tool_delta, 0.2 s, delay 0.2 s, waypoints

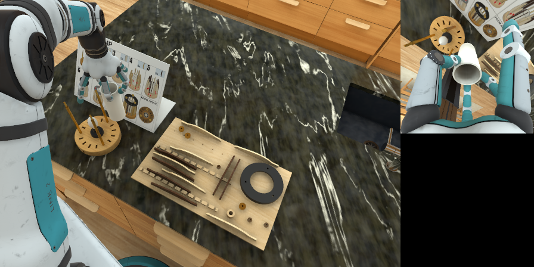R -250 659 597, 1 100 0, 77 -1 -63, 53, tips 0 -33 146, 94 -31 143, 20 28 146, -21 29 146, -90 -29 145. Base. Camera 954, 6 83 55, 100 -7 0

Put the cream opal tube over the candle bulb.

R439434504500500493485t500510496i500500500m495493497r506492497l500500500 B499500500
